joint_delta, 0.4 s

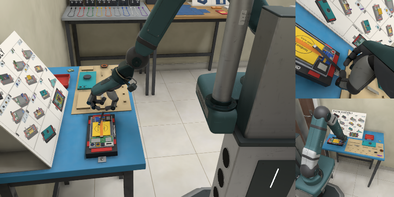R joints -86 33 120 -12 -1, 85 535 28, 2 4 -100, 5 100 4, 6, tips 18 32 106, 18 62 108, 6 44 74. Torso joints 600. Base. Camera -663 408 542, 85 -4 -53, -3 -100 3

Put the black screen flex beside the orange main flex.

R500511497496499501t500500500i500500500m500500500 B500500500
